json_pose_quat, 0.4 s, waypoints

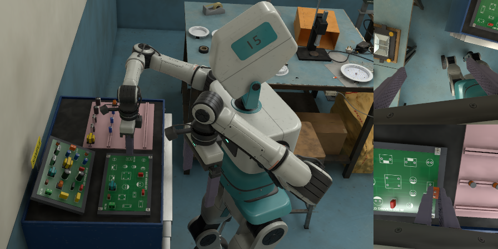R 411 -196 49, -1 -1 -100, -44 -90 1, 12. L 365 259 321, 0 0 -100, 0 -100 0, 128. Base. Camera 763 949 1202, -34 -68 -65, -91 40 7
{"right": {"position": [0.411, -0.196, 0.049], "rotation": [0.006, 0.975, -0.224, -0.004], "gripper": 0.012}, "left": {"position": [0.365, 0.259, 0.321], "rotation": [0.001, 1.000, 0.001, 0.000], "gripper": 0.128}, "base": [0.000, 0.000, 0.000]}

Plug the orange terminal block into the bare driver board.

{"right": {"position": [0.419, -0.185, 0.041], "rotation": [0.000, 0.981, -0.193, 0.000], "gripper": 0.000}, "left": {"position": [0.365, 0.259, 0.322]}}
